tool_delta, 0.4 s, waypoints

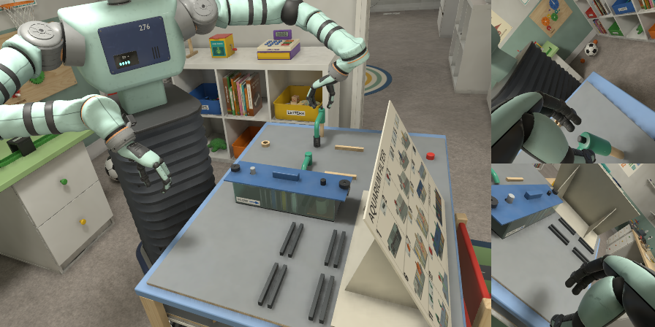R -259 443 662, -1 100 0, 88 1 -47, 37, tips 12 14 104, 20 64 105, 5 64 105. L 202 474 1096, 0 100 0, 92 0 -39, 34, tips 13 -16 104, 20 -62 105, 6 -63 105. Base. Camera 1364, -6 52 85, 99 11 0

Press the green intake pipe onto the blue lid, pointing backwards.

R500500500500500500499t499500500i500500500m501502499 L500500536500500500501t500500500i500500500m500500500 B500499500
